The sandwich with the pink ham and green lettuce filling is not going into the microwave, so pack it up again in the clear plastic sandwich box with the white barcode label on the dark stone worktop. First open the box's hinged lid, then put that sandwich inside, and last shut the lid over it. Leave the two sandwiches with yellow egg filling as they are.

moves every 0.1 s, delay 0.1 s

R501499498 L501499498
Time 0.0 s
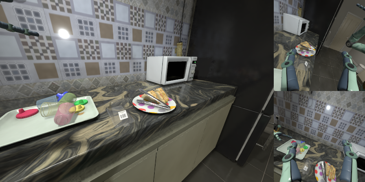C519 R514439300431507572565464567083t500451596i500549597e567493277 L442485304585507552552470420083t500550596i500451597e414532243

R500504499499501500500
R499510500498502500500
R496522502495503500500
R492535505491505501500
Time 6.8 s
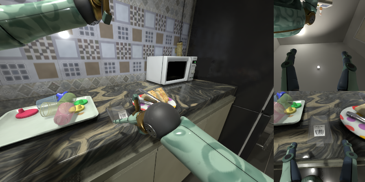C519 R490552319457550575587500550083t500450596i500549597e549542240 L497469295571495429571500571083t500550596i500451597e417494291

L512538521539496525500e512472512
L505533527537496525500e512471510
L499527532536496525500e512472508
L493522535534497525500e510474506
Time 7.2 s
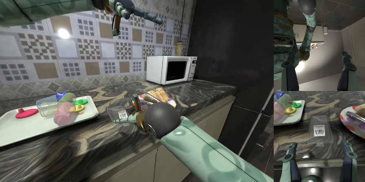C519 R490552319457550575587500550083t500450596i500549597e549542240 L501486306564558449570485570083t500550596i500451597e422481296

L487519535531498525500e509474503
L483516533528500525500e509475502
L482513528524502524500e510479502
L482511522518504521500e507482500
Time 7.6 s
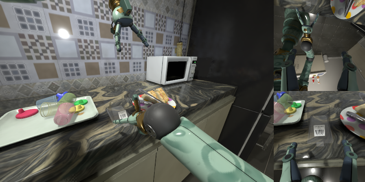C519 R490552319456550575587500550083t500450596i500549597e549542240 L494495322535592484576482563083t500550596i500451597e426470297

L484510515513505518500e507485500
L486509510510505516500e507490501
L488508506507505513500e506493501
L490506504504505511500e504494500
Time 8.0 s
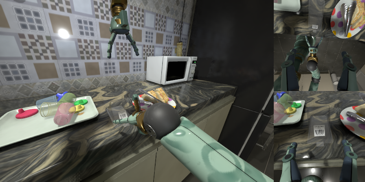C519 R490552319456550575587500550083t500450596i500549597e549542240 L486501330506600502584494553083t500550596i500451597e428463297

L492504502503504508500e503495500
L495503501502502505500
L498501500501501503500
hold
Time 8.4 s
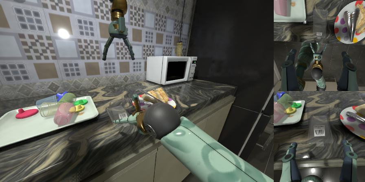C519 R490552319456550575587500550083t500450596i500549597e549542240 L483502331497600504587500550083t500550596i500451597e429461297

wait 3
L501499498
L501498497
L501498497
hold
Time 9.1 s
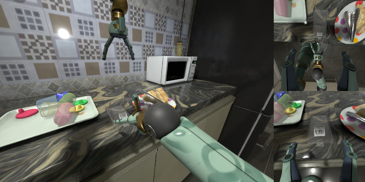C519 R490552319456550575587500550083t500450596i500549597e549542240 L483502331497600505587500550083t500550596i500451597e429461297

L501499498
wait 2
L501501498
Re500503503 L501504498e501510502
Re500507504 L500506499e501516503
R501498499e500509505 L500509499e501518503
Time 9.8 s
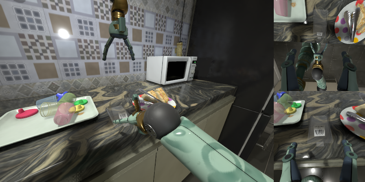C519 R490552319457550575587500550083t500450596i500549597e549543240 L483503331497600505587500550083t500550596i500451597e429463298

Re500510506 L501511499e501519503
Re500512507 L501513498e501521503
R500498499e500514508 L501515498e501522503
Re499515509 L500517498e501524503
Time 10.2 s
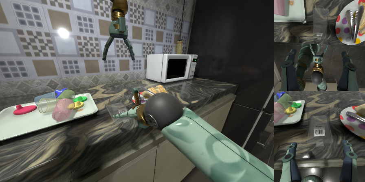C520 R493542320456550575586500551083t500450596i500549597e553539243 L486499331497600505586500550083t500550596i500451597e432464299

Re499516510 L500518499e501525503
Re499517510 L500519499e501526503
Re499517511 L501520498e501527504
Re498517511 L501520498e501527504
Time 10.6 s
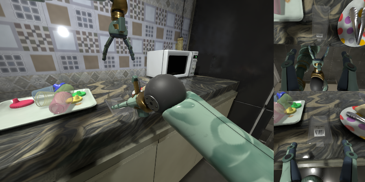C519 R493535319457550576587500549083t500450596i500549597e551538244 L486500331497600505587500549083t500550596i500451597e432465300

Re497517512 L501520499e501527504
Re497517513 L500520499e501527504
Re497516513 L501520498e501527504
Re497515513 L501519498e501526504
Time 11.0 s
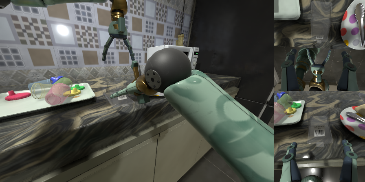C520 R491529319457550575587500550083t500450596i500549597e548542251 L484505331497600505587500550083t500550596i500451597e429474301

Re497515513 L500517498e502524503
R501500499e496513512 L501515499e502522503
Re497511511 L501514499e502520503
Re497509509 L501512498e502518503
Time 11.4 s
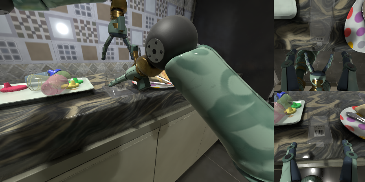C520 R496517318456550575586500550083t500450596i500549597e552534254 L489499329497600505587500550083t500550596i500451597e434469300

Re498507507 L501509498e502516502
L500507498e501514502
R501500498 L500505498e502510502
Le501506501
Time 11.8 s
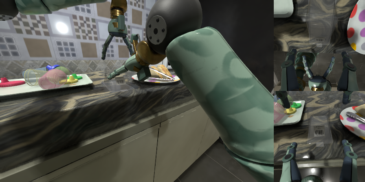C520 R493512317456550575586500551083t500450596i500549597e549534257 L486500329497600504586500550083t500550596i500451597e432473300

hold
R500500499
L501500499
hold
R501500499
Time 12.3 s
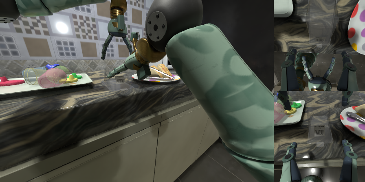C519 R491511316457550575587500550083t500450596i500549597e546533255 L484499327497600505587500550083t500550596i500451597e430472299

R500503501500501500500 L501504499
R498506505 L500511500e498499499
R494511510 L500520501e498501499
R492516514 L500527501
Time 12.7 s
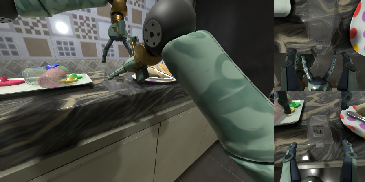C519 R490513318457550576587500549083t500450596i500549597e546533255 L484502327497600505587500550083t500550596i500451597e429472299

R492518515 L500530501
R492517514 L499529501
R494513511500500500500 L500524500
R496510507 L500519499
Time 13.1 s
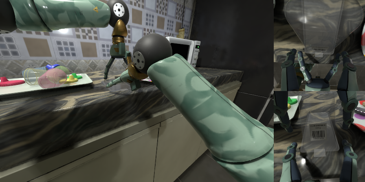C519 R486521324457550575587500549083t500450596i500549597e543533254 L483516328497600504587500550083t500550596i500451597e428477299

R498506503 L501511499
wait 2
Rt500501500i500498500 Lt500499500i500502500
Rt500505500i500495500 Lt500495500i500505500
Li500505500
Rt500505500i500496500 Lt500495500i500504500
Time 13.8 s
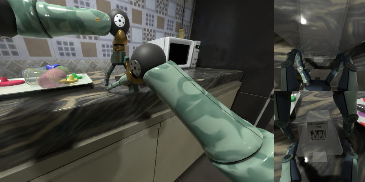C519 R485524326457550575587500549081t500454597i500545597e542533254 L484520329497600505587500550081t500546597i500454597e428480299

Rt500504500i500496500 Lt500496500i500504500
Rt500504500i500496500 Lt500496500i500504500
Rt500501501i500497501 Lt500502500i500504500
Lt500499501i500503501
Rt500503501i500496501 Lt500498501
Rt500503500 Lt500496501i500504501
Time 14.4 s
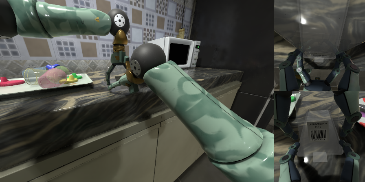C519 R485524326457550575587500549076t500456597i500543597e542533254 L484520329497600505587500550075t500545597i500458597e428480299

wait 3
R500501499
R500502499
R501505499
R501507500 L500500499
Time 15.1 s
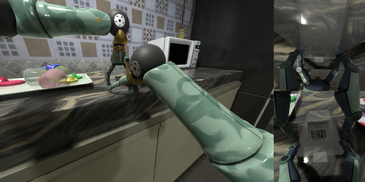C519 R485524326457550575587500549076t500457596i500543597e542533254 L484520329497600505587500550074t500544597i500459597e428480299

R501509500
R501510499
R501511499
hold
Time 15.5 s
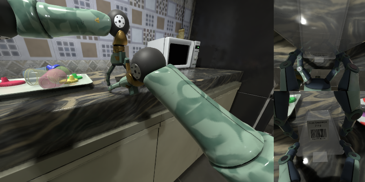C519 R485525326457548576587500549076t500457596i500543596e542534254 L483520329497600505587500550074t500544597i500459597e428480299

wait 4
L500499500
hold
hold
hold
Lt500486502i500520501
Lt500469499i500543492
Lt500454490i500560474
L499497500t500452488i500561469
L499495501t500453487i500561468
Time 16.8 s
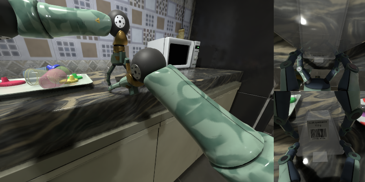C520 R487522328457548576587500549076t500456596i500543596e544531256 L485517331497600505587500549070t500541597i500460597e430477301

L499493501
L499492501t500453486i500561467
L498491501
L498494501
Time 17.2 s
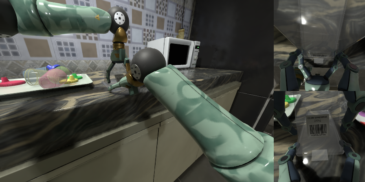C520 R487522328457548576587500549076t500456596i500543596e544531256 L485515331497600504587500549070t500541597i500460597e430476301

L499495501
L499496500
L499497500
hold
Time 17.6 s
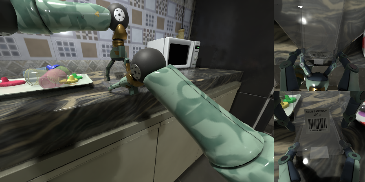C520 R487522328457548576587500549076t500456596i500543596e544531256 L485513332497600504587500549070t500541597i500460597e430475301

hold
hold
L498496501t500460492i500555478
L497490503t500469497i500546489
L495481506t500478500i500534496
